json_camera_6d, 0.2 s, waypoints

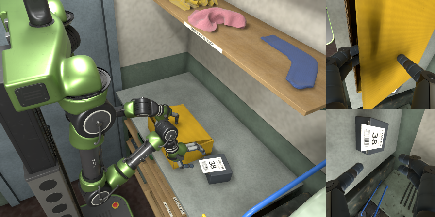R 148 225 1152, 78 35 53, 53 -81 -25, 67, tips 0 -43 145, 12 41 146, -12 41 146. L 34 93 1333, 29 60 74, 85 -53 9, 68, tips 0 41 146, 12 -45 146, -12 -45 146. Base. Camera 1975, 2 -74 -67
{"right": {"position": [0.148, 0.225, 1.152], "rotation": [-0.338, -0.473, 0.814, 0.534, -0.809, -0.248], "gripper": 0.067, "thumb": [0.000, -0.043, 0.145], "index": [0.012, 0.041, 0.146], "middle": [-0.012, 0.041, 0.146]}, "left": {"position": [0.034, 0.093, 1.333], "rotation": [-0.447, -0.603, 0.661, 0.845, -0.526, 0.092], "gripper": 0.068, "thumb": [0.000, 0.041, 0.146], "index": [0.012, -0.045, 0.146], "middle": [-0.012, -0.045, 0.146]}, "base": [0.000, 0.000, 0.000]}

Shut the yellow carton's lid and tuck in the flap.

{"right": {"position": [0.163, 0.241, 1.167], "rotation": [-0.223, -0.618, 0.754, 0.647, -0.672, -0.360], "gripper": 0.067, "thumb": [0.000, -0.042, 0.145], "index": [0.012, 0.042, 0.146], "middle": [-0.012, 0.042, 0.146]}, "left": {"position": [0.035, 0.093, 1.335], "rotation": [-0.449, -0.601, 0.661, 0.843, -0.530, 0.091], "gripper": 0.053, "thumb": [0.000, 0.040, 0.146], "index": [0.012, -0.041, 0.146], "middle": [-0.012, -0.042, 0.147]}, "base": [0.000, 0.000, 0.000]}
